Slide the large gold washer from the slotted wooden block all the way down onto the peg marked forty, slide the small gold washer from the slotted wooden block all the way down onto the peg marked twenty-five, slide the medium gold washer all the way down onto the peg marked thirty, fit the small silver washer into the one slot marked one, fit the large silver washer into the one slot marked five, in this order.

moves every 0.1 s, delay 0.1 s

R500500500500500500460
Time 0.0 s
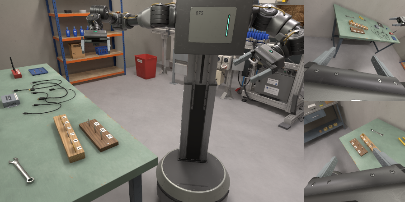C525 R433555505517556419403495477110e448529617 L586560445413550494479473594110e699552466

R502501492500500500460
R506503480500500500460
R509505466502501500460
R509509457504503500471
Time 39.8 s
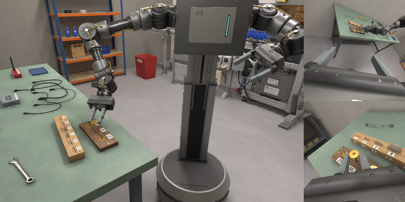C525 R440616441487545412401500515029e419539535 L586560445413550494478473594110e699552466

hold
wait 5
R500501501
R499502501
R500504500
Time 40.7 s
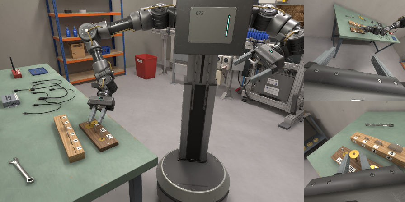C525 R440617442487545412401500515029e419539535 L586560445413550494478473594110e699552466

R500504500
R500503500
R500503500
R501504500
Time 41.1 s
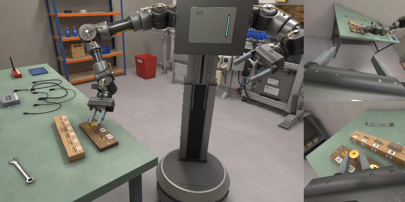C525 R439618442487545412401500515029e420540535 L586560445413550494478473594110e699552466

R501505500
R500504500
hold
hold
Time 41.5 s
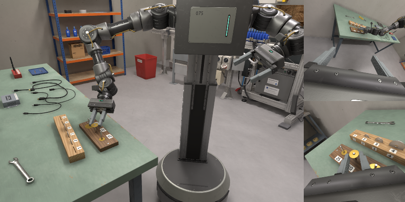C525 R439620442487545412401500515029e420541534 L586560445413550494478473594110e699552466

hold
R500504500505500499500
R500509500510500498500
R500510501515500498500
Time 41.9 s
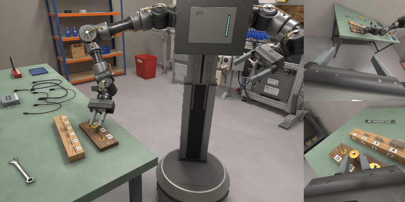C525 R439622441487551415401500515029e420539534 L586560445413550494478473594110e699552466

R501510501517500498500
R501507501517500497500
R500506501518500497500
R500504501517500497500
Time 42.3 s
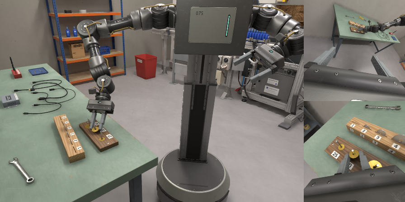C525 R440625442490570429401500515029e419534532 L586560445413550494478473594110e699552466

R500503501516500498500
R500502501511500499500
hold
R500500501
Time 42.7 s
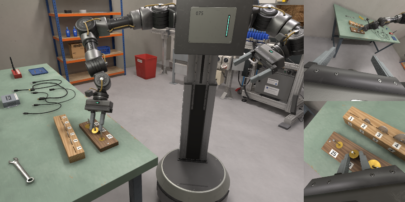C525 R440626442491580441401500515029e419532528 L586560445413550494478473594110e699552466

hold
R500500501500500499510
R500500501500500500507
hold
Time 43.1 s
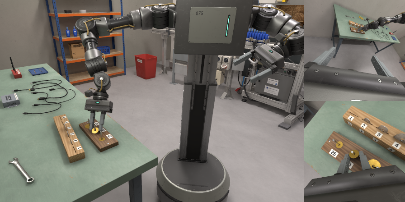C525 R439626442491580441401500515039e419532528 L586560445413550494478473594110e699552466

hold
R500500500
hold
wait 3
R500491500
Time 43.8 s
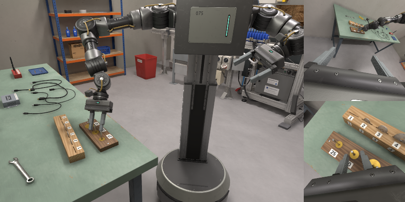C525 R440626442491580441401500515036e419532528 L586560445413550494478473594110e699552466

R500482499500499500500
R497472496501497500500
R494470492503494500500e497482502
R486471484506487501500
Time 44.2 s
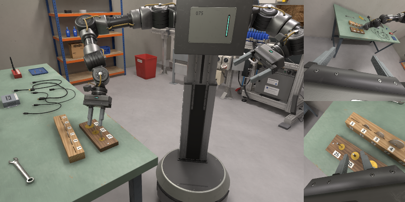C525 R438616441493581442401499510036e418527530 L586560445413550494478473594110e699552466

R480477476508479503480
R476485471510474502500
R475492470510472502500
R476498471508473501500
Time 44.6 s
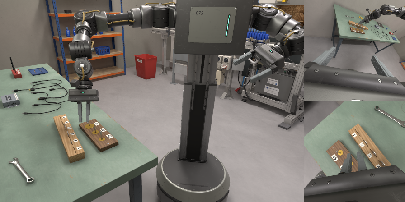C525 R429609430509588453403497476016e420523519 L586560445413550494478473594110e699552466

R479503475506476500500
R483508480505481499500
R487512485503486500500
R492513491501492500500
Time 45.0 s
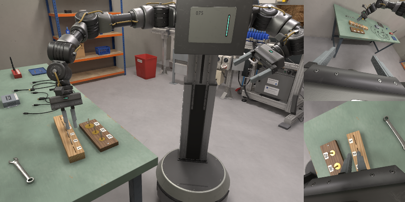C525 R422612421522590463414500449016e428524501 L586560445413550494478473594110e699552466

R496511496
R498507500
R499503501
R500501501
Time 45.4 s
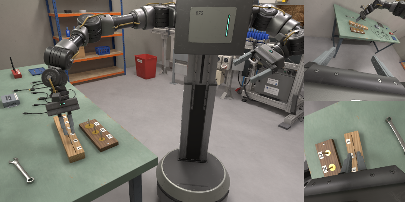C525 R421615420523590464415500447016e430527498 L586560445413550494478473594110e699552466

hold
hold
hold
hold
R500505500
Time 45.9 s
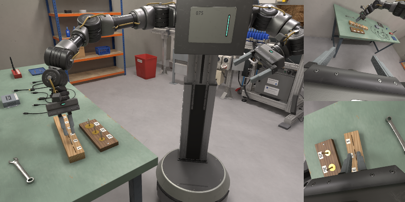C525 R421616420523590464415500447016e430527498 L586560445413550494478473594110e699552466

R500510500
R500514500
R500514499
R500513500
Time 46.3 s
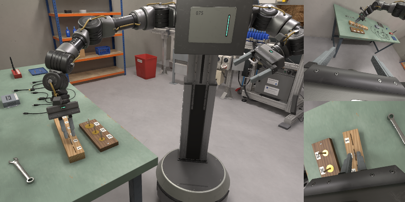C525 R421621420523591464415500447016e432530497 L586560445413550494478473594110e699552466

R500509500
R500505500500500501500
R500502500
hold
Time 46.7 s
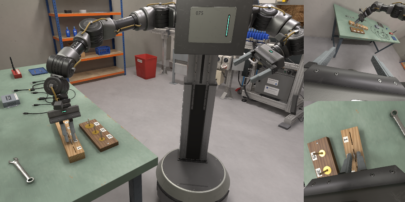C525 R421623420522591464415500447016e432531496 L586560445413550494478473594110e699552466

R500500501500500500484
hold
hold
hold
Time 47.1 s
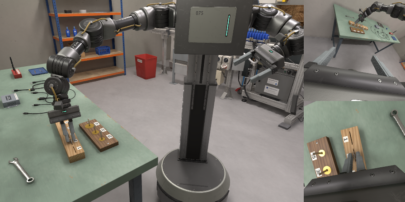C525 R421623420522591464415500447001e432531496 L586560445413550494478473594110e699552466

hold
hold
R500494500
R501488499
R503483496
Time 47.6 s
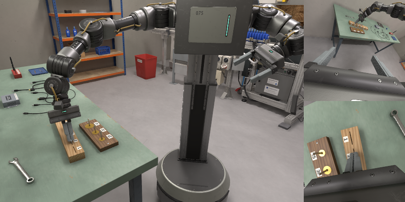C525 R421622420522591464415500447001e432530497 L586560445413550494478473594110e699552466

R506482492
R510488483
R515495476
R515501476
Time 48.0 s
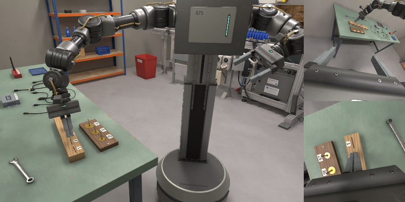C525 R424616415522591464415500447001e434528492 L586560445413550494478473594110e699552466

R512502480
R507505489
R502506496
R500505500
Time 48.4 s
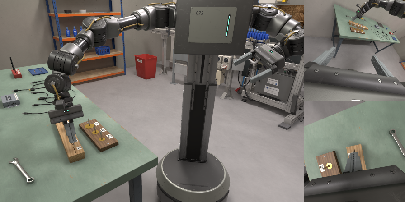C525 R428618408522591464415500447001e439530487 L586560445413550494478473594110e699552466

R499503500
hold
hold
hold
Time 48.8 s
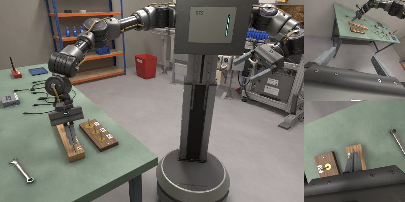C525 R428619408522591464415500447001e440530486 L586560445413550494478473594110e699552466

hold
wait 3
R500501500
R500502501
R500503501
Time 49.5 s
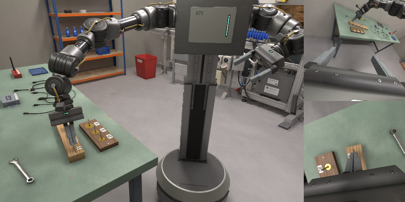C525 R428619408522591464415500447001e440531486 L586560445413550494478473594110e699552466

R500502501
R500503500
R500503500
R501505500
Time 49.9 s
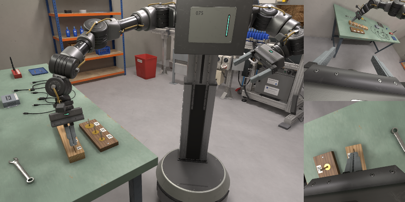C525 R428620408522591464415500447001e440532486 L586560445413550494478473594110e699552466

R500507500
R500507500
R500505500
hold
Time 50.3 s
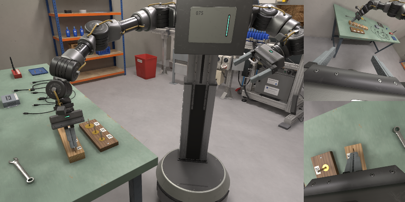C525 R428623408522591464415500447001e441533486 L586560445413550494478473594110e699552466

hold
hold
R500500501500500500515
hold
R500500500
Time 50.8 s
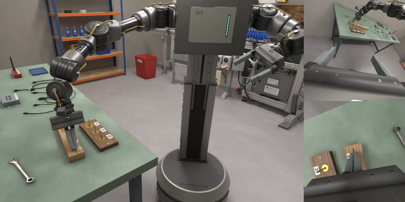C525 R428623408522591464415500447001e441533486 L586560445413550494478473594110e699552466

hold
hold
hold
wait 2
R500491500
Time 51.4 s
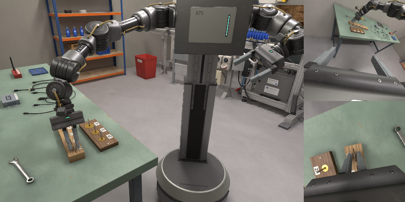C525 R428623408522591464415500447016e441534485 L586560445413550494478473594110e699552466

R499482502
R495477509
R489479520
R482484530
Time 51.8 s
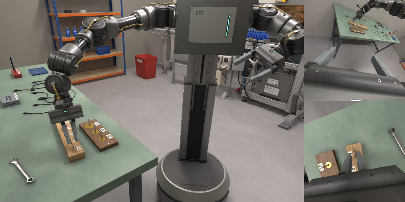C525 R426615412522591464415499447016e435527491 L586560445413550494479473594110e699552466

R477489538
R474494543
R475496543
R477499541
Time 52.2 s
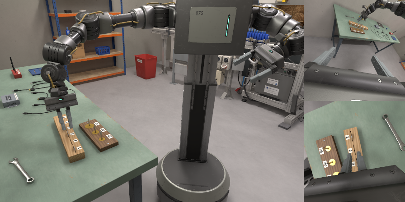C525 R416612428522591464415499447016e425524507 L586560445413550494479473594110e699552466

R479501537
R482503530
R486505524
R491507515
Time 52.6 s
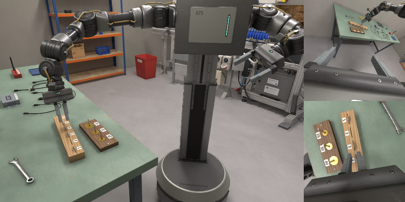C525 R408613441522591464415500447016e421523517 L586560445413550494478473594110e699552466

R495508508
R499506501
R500503500
hold
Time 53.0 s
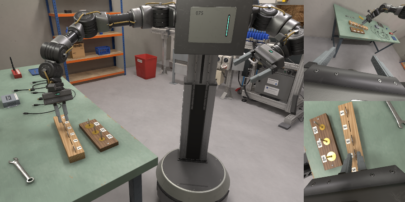C525 R407616443522591464415500447016e421524518 L586560445413550494478473594110e699552466

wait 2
R500503500
R500507499
R501511499
R500511499
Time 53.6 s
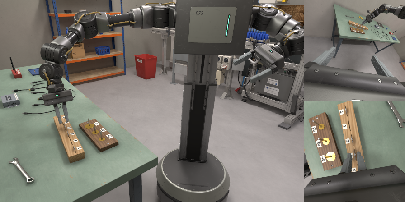C525 R407618443522591464415500447016e421526517 L586560445413550494478473594110e699552466

R500510500
R500507500
R500504500
hold
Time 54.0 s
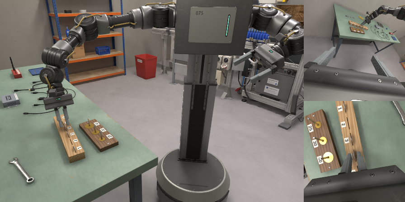C525 R407621443522591464415500447016e422528516 L586560445413550494478473594110e699552466

hold
R500500500500500500484
hold
hold
hold
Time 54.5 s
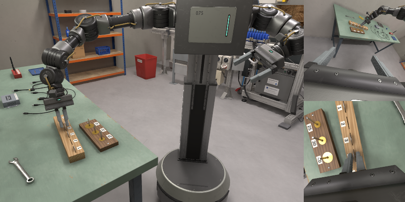C525 R407622443522591464415500447001e422528516 L586560445413550494478473594110e699552466

hold
hold
R501494500
R500488501
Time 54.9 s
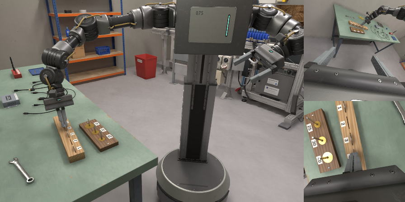C525 R407621443522591464415500447001e422527516 L586560445413550494478473594110e699552466

R498483504
R495482509
R490488517
R486495524
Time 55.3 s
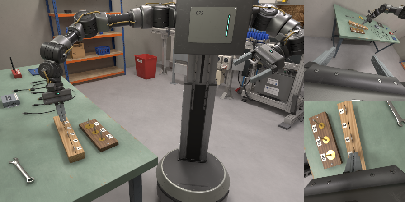C525 R405615446522591464415500447001e420524520 L586560445413550494478473594110e699552466

R485500525
R488502520
R494505511
R497507505
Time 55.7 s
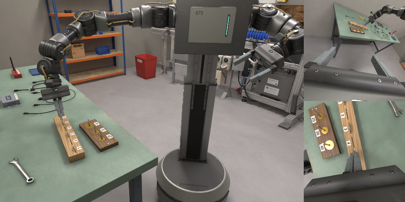C525 R400615455522591464415500447001e419524526 L586560445413550494478473594110e699552466

R500505500
R500503500
R500501500
hold
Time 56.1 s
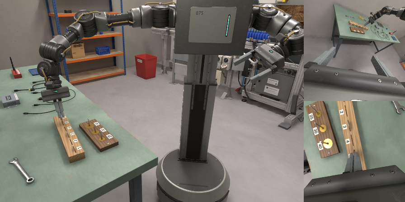C525 R399617455522591464415500447001e419524525 L586560445413550494478473594110e699552466

hold
hold
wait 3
R501501500
R501502500
